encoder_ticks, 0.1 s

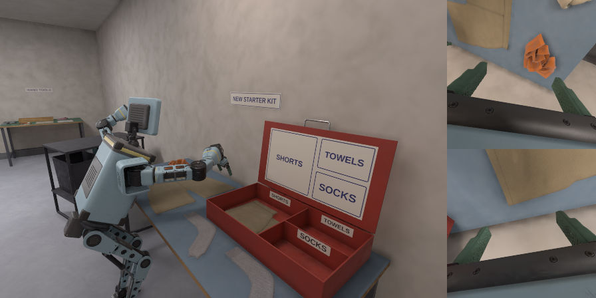R joints 120 28 -78 69 69 -81 40, 717 -206 964, 43 1 -90, -1 100 0, 110. L joints 44 117 15 89 136 -95 13, 397 469 1228, 34 -34 -88, 3 94 -35, 110. Torso joints 364. Base. Camera -247 -1450 1561, 58 77 -26, 80 -60 1
3408,2364,1162,2833,2833,1123,2500,110,2552,3379,2220,3063,3601,972,2200,110,364,0,0,2048

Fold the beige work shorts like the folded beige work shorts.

3409,2364,1162,2833,2834,1122,2500,110,2624,3301,2170,3076,3598,1017,2182,110,362,0,0,2048
